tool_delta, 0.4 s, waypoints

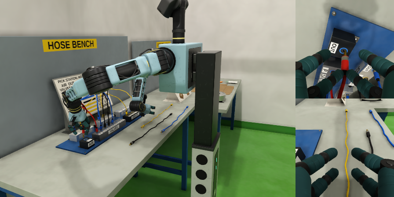R 5 491 1554, 39 40 83, 91 0 -42, 20, tips 19 -18 131, 19 18 131, -19 18 131, -19 -18 131. L -356 459 1133, 4 93 35, -100 0 10, 41, tips 19 28 131, 19 -28 131, -19 -9 131, -19 10 132. Base. Camera 574, -1 25 97, 100 2 0

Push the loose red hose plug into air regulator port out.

R500500500500500500499t500501500i500500500m500500500r500499500 L495498510500499500499i500501500m500517492r500483492 B500500500
